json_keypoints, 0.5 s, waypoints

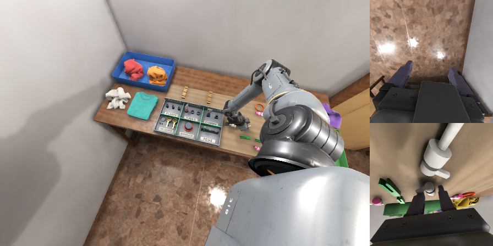R 8 -617 30, -53 -39 -76, 59 -81 0, 36. L 300 400 179, 0 0 -100, 100 0 0, 94. Base. Camera 190 -54 931, 21 -38 -90, -87 -48 0
{"right": {"points": [70.8, -569.9, 121.0, -8.9, -594.3, 30.3, 24.0, -639.0, 30.4]}, "left": {"points": [299.6, 399.5, 299.0, 357.0, 399.8, 179.2, 243.0, 400.0, 178.8]}, "base": [0.0, 0.0, 0.000]}

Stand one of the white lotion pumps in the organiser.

{"right": {"points": [70.6, -569.7, 126.3, -2.6, -602.6, 35.5, 17.5, -629.9, 35.5]}, "left": {"points": [299.6, 399.6, 299.1, 357.0, 399.9, 179.3, 243.0, 400.0, 178.9]}}
